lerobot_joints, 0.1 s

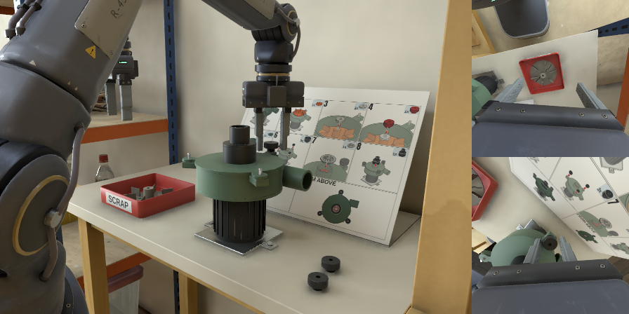R joints -33 47 -33 66 3 75 138, 567 -109 163, 0 0 -100, 77 -64 0, 36. L joints -17 12 -6 99 -19 74 3, 417 206 211, 0 0 -100, 24 97 0, 110. Torso joints 452. Base. Camera -8 -564 304, 70 68 -23, 69 -72 0
{"right_j1.pos": -33.5, "right_j2.pos": 46.9, "right_j3.pos": -32.5, "right_j4.pos": 66.3, "right_j5.pos": 3.4, "right_j6.pos": 74.9, "right_j7.pos": 138.0, "right_grip.pos": 33, "left_j1.pos": -16.8, "left_j2.pos": 12.1, "left_j3.pos": -5.7, "left_j4.pos": 98.9, "left_j5.pos": -19.1, "left_j6.pos": 73.6, "left_j7.pos": 3.2, "left_grip.pos": 100, "t1.pos": 452.3, "forward.pos": 0.0, "left.pos": 0.0, "turn_left.pos": 0.0}

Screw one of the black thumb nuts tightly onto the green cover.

{"right_j1.pos": -32.8, "right_j2.pos": 46.7, "right_j3.pos": -31.1, "right_j4.pos": 66.2, "right_j5.pos": 2.4, "right_j6.pos": 75.0, "right_j7.pos": 132.6, "right_grip.pos": 38, "left_j1.pos": -16.8, "left_j2.pos": 12.1, "left_j3.pos": -5.7, "left_j4.pos": 98.9, "left_j5.pos": -19.1, "left_j6.pos": 73.6, "left_j7.pos": 3.2, "left_grip.pos": 100, "t1.pos": 452.3, "forward.pos": 0.0, "left.pos": 0.0, "turn_left.pos": 0.0}
